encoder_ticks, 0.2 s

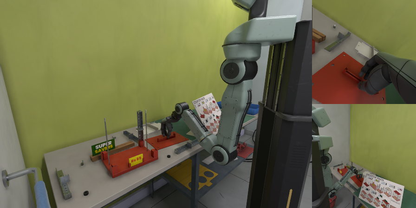R joints 42 -1 128 -2 -87 6, 434 -300 38, 6 -1 -100, 67 -74 5, 15, tips 19 37 149, 31 71 150, 8 71 150, -13 52 67. Torso joints 580. Base. Camera 287 761 528, 19 -95 -24, -98 -19 -2
2527,2039,3499,2025,1056,2112,15,19,37,149,31,71,150,8,71,150,-13,52,67,580,0,0,2048

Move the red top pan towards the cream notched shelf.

2515,2075,3530,2025,1003,2107,32,19,28,148,31,82,149,8,81,150,-13,51,74,580,0,0,2048
